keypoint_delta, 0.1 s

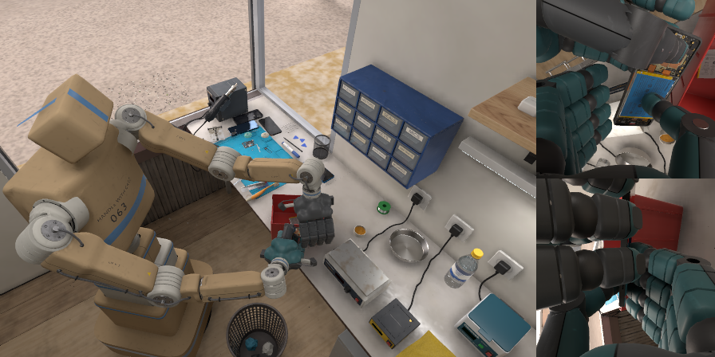R 81 1068 686, 26 38 89, 2 92 -40, 1, tips 0 -15 180, 43 12 183, 14 12 183, -14 12 183, -43 12 183. L 158 1032 664, 10 96 -26, -13 27 96, 42, tips 0 35 180, 43 -33 183, 14 -33 183, -14 -33 183, -43 -33 183. Camera 1213, 0 74 67, 100 1 0

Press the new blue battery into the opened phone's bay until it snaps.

R499492504500500500501492504t500522488i500489496m500489496r500489496l500490496 L500515499502498491500498500t500500500i500500500m500500500r500500500l500500500
